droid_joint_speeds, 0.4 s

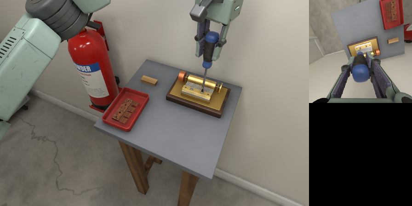R joints 21 109 76 67 77 109 127, 550 -490 220, 0 -1 -100, 63 77 -1, 28. Torso joints 616. Base. Camera 116 -397 547, 62 8 -78, 7 -100 -5

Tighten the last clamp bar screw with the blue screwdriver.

[0.00, 0.08, 0.07, -0.02, -0.09, -0.04, -1.28, 1.00, 0.000, 0.000, 0.000, 0.000]
